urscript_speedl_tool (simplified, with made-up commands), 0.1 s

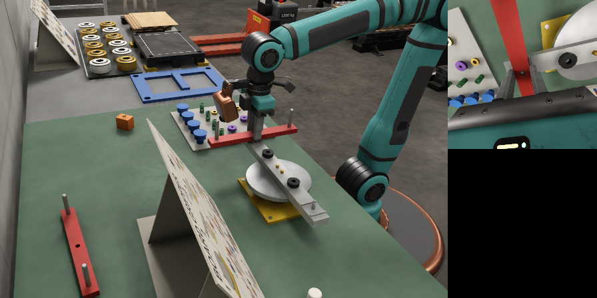R 105 530 915, 0 100 0, 37 0 -93, 30. Base. Camera 632, 2 54 84, 100 -4 0

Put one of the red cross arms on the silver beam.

speedl(in_tool([0.000, 0.000, 0.030, 0.00, 0.00, 0.00]), a=5)
rq_move(255)
set_base([0.000, 0.000, 0.00])
